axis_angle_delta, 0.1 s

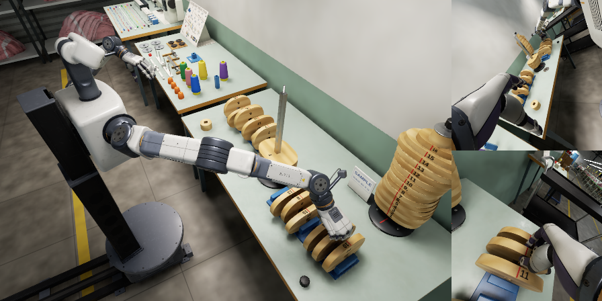R 449 -853 145, 17 -3 -99, -17 -99 0, 7, tips 15 31 124, 15 62 125, 7 44 68, -10 40 60, -21 40 54. L 355 251 334, 12 -32 -94, -32 88 -34, 96, tips 15 12 123, 21 -106 124, 4 -106 125, -13 -107 122, -28 -104 102. Base. Camera -110 -998 998, 44 58 -69, 76 -65 -6

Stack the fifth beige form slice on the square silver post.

right position: 0.0 0.0 1.1; gripper: 0.0; thumb: 0.2 2.0 -0.7; index: 0.3 -1.9 -0.7; middle: 0.0 0.0 -0.3; ring: 0.0 0.0 -0.1; little: 0.0 0.0 -0.1
left position: 0.0 0.0 0.0
base: 0.0 0.0 0.0
